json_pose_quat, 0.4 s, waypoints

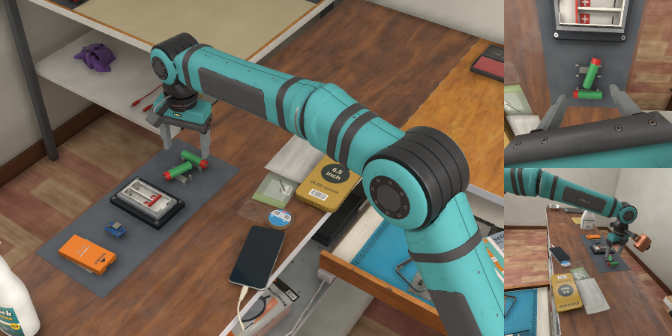R 906 325 826, -1 0 -100, 68 73 0, 78. Camera -148 598 1772, 68 -27 -68, -38 -92 -1
{"arm": {"position": [0.906, 0.325, 0.826], "rotation": [0.004, -0.366, -0.931, 0.000], "gripper": 0.078}}

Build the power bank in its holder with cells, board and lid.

{"arm": {"position": [0.916, 0.308, 0.816], "rotation": [0.000, -0.486, -0.874, 0.000]}}
